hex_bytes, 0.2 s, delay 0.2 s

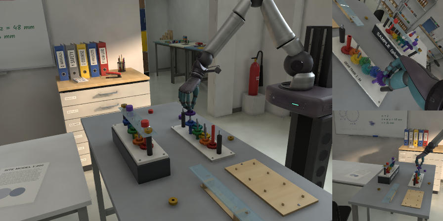R 100 399 1155, 0 100 0, -73 0 -68, 5, tips 15 37 124, 21 57 125, 4 58 125, -12 52 122, -28 54 110. Base. Camera 532, -1 34 94, 100 4 0

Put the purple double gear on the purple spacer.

8037FC83C800800800FFF800800800800800800800800800800800800800800800800800800
